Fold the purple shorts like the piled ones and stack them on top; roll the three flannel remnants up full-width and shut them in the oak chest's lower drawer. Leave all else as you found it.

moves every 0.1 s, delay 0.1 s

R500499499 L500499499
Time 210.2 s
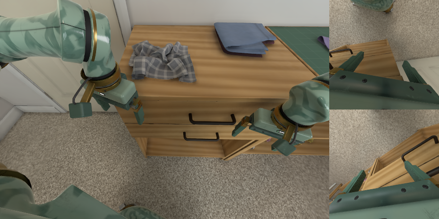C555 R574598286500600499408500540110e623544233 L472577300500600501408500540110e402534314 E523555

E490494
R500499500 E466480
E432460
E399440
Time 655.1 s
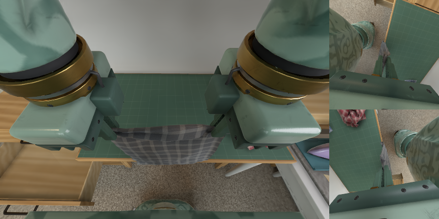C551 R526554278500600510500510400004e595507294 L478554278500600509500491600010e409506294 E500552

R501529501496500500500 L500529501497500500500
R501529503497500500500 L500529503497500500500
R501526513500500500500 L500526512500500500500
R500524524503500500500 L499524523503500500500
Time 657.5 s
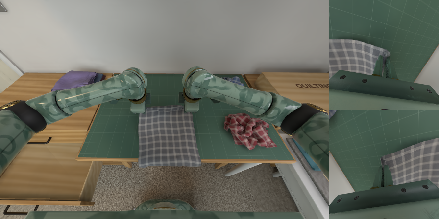C551 R527611341500594534500534406004e593568294 L478611342500594534500466594008e411566296 E500552

R500512529 L500511529504500500500
R500507526503500501500 L500507526503500499500
R500505525 L500505525503500499500
R500505525503500500500 L500504525
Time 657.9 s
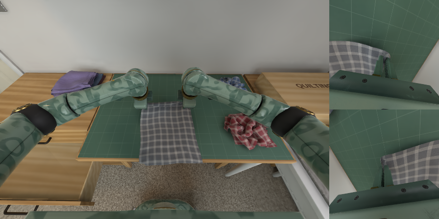C551 R527617353500593538500538407004e589571294 L478617353500593538500462593008e415570296 E500552

R501504525 L500504525502500500500
R500504525502500500500 L500504526503500500500
R501504525502501500500 L500504526
R500504524503501500500 L500504525502500500500
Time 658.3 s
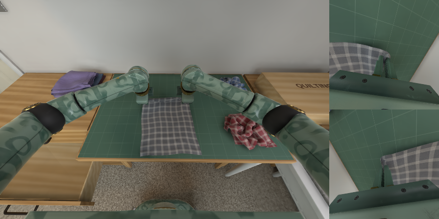C551 R527620363501592539500539408004e585571296 L478620363500592540500460592008e419570297 E500552

R500504524 L500504525502500500500
R501504522503500501500 L500503523503500500500
R501502510508500500500 L499501510508500500500
R501499497513500500500 L500499496513500500500
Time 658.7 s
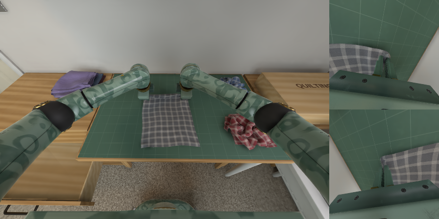C551 R527623372500590543500543410004e579571298 L478622372500590543500457590008e425570299 E500552

R500498488516500500500 L500498487516500500500
R500498487516500500500 L500498486516500500500
R500500488515500500500 L500500487515500500500
R500501489513500500500 L500501489513500499500
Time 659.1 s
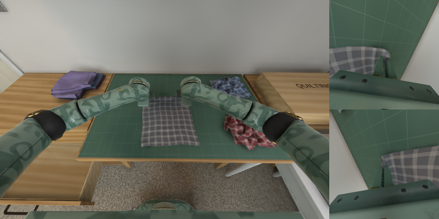C551 R527622367500579561500561421004e586576293 L478622368500579562501439579008e418575295 E500552

R500502489512500500500 L500502489512500499500
R500501490511500500500 L500501489511500500500
R500501493507500500500 L500500493507500500500
hold
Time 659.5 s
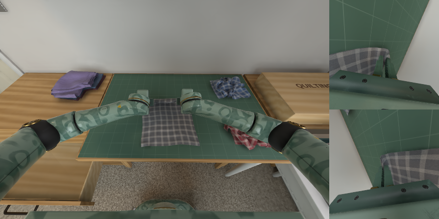C551 R527623363500568574500574432004e590581288 L478623363500567574500426567008e414580290 E500552

hold
hold
hold
R501500496503500500500 L500501495503500500500
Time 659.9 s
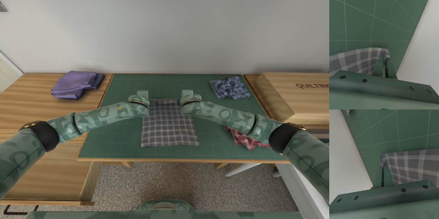C551 R527623363500567574500574433004e590581287 L478623363500567574500426567008e414580289 E500552

R500501492505500500500 L500502492505500500500
R500502489506500499500 L500502489506500500500
R500502490506500499500 L500501490506500500500
R500504492504500500500 L500504492
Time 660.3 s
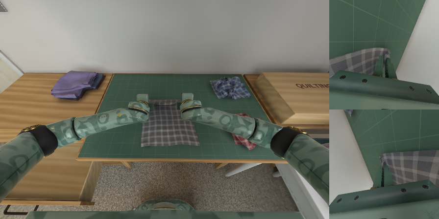C551 R527624360500562578500578438004e592583285 L478623360501562579500421562008e412582287 E500552

R500506494502500500500 L500506495502500500500
R500507496502500500500 L500507495
R500507496 L500507495501500500500
hold
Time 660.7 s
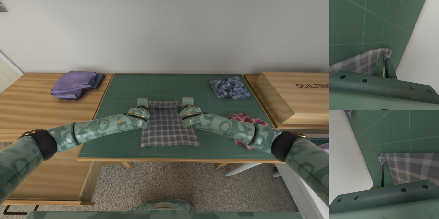C551 R527626358500559581500581441004e592586283 L478626358501559580500420559008e412585285 E500552

hold
hold
R500494497501500500500 L499494497501500500500
R500489495 L499489495
R500487494501500500500 L500487494501500501500
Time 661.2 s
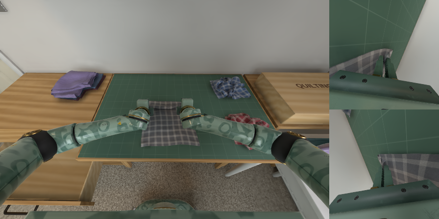C551 R527626357500559581500581441004e592586282 L478626357501559581500419559008e412585284 E500552

R501488494501500500500 L500488494501500501500
R500493492502500500500 L500493493501500500500
R500497490 L500497491
R500500489 L500500489501500500500
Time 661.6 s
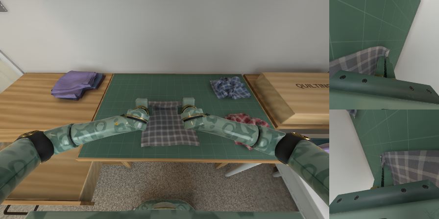C551 R527622354500557582500582443004e594586281 L478622354500557582500418557003e410585283 E500552

R500500490 L500500489
R500501490501501500500 L500501489501500500500
R500501490 L500500490
R500500493 L500500494
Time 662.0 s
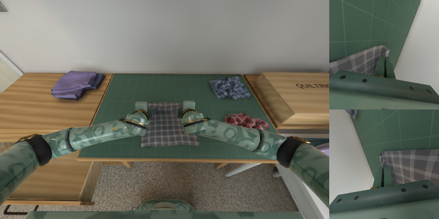C551 R527622350500556583500583444004e595588279 L478622350501556583500417556003e409587281 E500552

hold
hold
R500500500
hold
R500500502 L500499502
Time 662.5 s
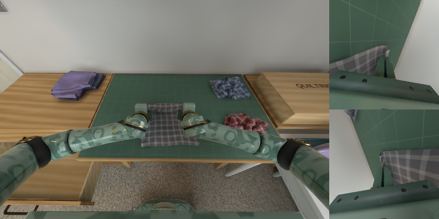C551 R527622348501556583499583444004e595589278 L478622349501556583500417556003e409587280 E500552

R500499511498500500500 L500499511498500500500e502493508
R500499519496500500500 L500500519496500500500e504490512
R500499523495500500500 L499500523496500500500e506489513
R500499523495500500500 L500499523495500500500
